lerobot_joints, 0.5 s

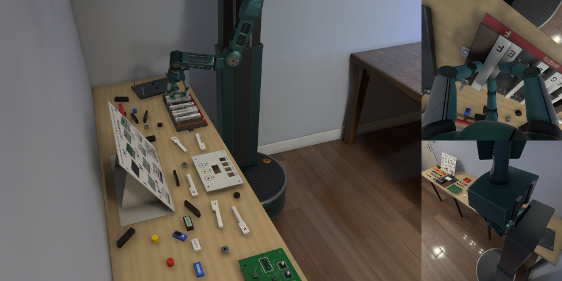R joints 102 13 88 -41 -91 -105, -73 -361 50, -4 1 -100, 100 -2 -4, 35, tips 0 -29 152, 21 12 151, -21 12 151. Torso joints 756. Base. Camera 1615 -692 954, -78 23 -58, 31 95 -3
{"j1.pos": 101.5, "j2.pos": 12.5, "j3.pos": 88.0, "j4.pos": -41.4, "j5.pos": -91.2, "j6.pos": -105.0, "grip.pos": 24, "thumb_x.pos": 0.0, "thumb_y.pos": -28.7, "thumb_z.pos": 152.0, "index_x.pos": 21.0, "index_y.pos": 12.1, "index_z.pos": 151.0, "middle_x.pos": -21.2, "middle_y.pos": 12.2, "middle_z.pos": 150.8, "t1.pos": 756.0, "forward.pos": 0.0, "left.pos": 0.0, "turn_left.pos": 0.0}

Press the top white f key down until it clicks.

{"j1.pos": 101.6, "j2.pos": 12.5, "j3.pos": 88.7, "j4.pos": -41.4, "j5.pos": -91.8, "j6.pos": -105.6, "grip.pos": 28, "thumb_x.pos": 0.0, "thumb_y.pos": -29.1, "thumb_z.pos": 151.9, "index_x.pos": 25.1, "index_y.pos": 14.7, "index_z.pos": 152.0, "middle_x.pos": -25.1, "middle_y.pos": 14.4, "middle_z.pos": 152.0, "t1.pos": 756.0, "forward.pos": 0.0, "left.pos": 0.0, "turn_left.pos": 0.0}
